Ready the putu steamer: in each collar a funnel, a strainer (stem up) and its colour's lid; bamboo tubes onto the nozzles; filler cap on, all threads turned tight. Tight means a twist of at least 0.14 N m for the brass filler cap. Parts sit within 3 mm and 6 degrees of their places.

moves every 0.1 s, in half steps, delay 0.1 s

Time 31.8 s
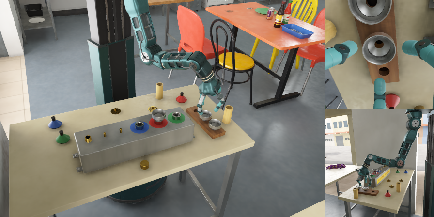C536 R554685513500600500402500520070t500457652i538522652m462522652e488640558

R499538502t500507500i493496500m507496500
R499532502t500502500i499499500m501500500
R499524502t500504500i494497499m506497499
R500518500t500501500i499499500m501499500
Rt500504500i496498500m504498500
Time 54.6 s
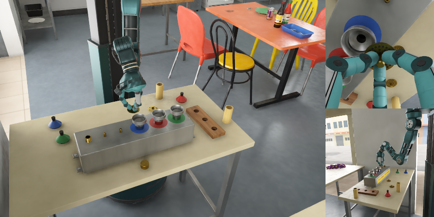C536 R473660477499600500449499586007t500489651i511506652m490506652e465640547

R524508477
R513504487
hold
hold
hold
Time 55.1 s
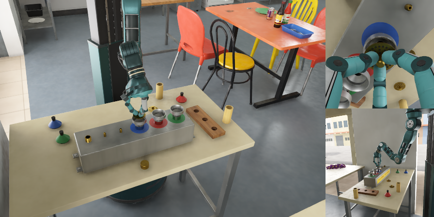C536 R479662472499600500449500586007t500489651i511506652m490506652e467638543

hold
hold
R498500499
hold
hold
hold
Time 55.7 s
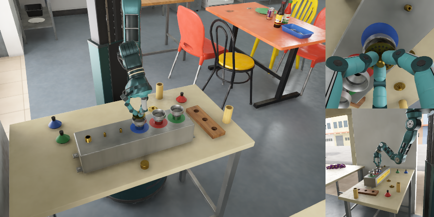C536 R478662472500600500449500586007t500489651i511506652m490506652e467639544

R500506500
R500514500
R500518500
R500518500
R500518500
R500518500
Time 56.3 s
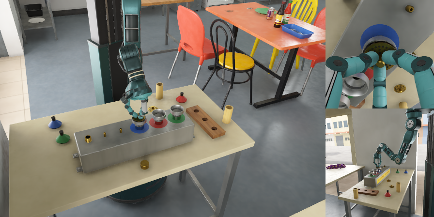C536 R478665472500600500449500586007t500489651i511506652m490506652e467639545

R500514500
R502510501
hold
R499502502
hold
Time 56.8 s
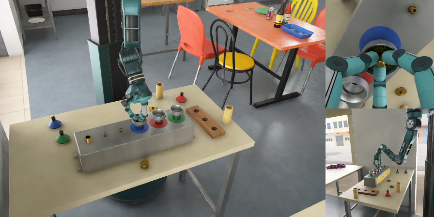C536 R478668472500600500449500586007t500489651i511506652m490506652e467640546

R500502500
Rt500508496i489492493m511493493
Rt500504498i495496497m505496497
R500500500t500499500i500500501m500500501
Ri501501500m499501500
Rt500498500i502501500m498501500
Rt500498500
Ri502501500m498501500
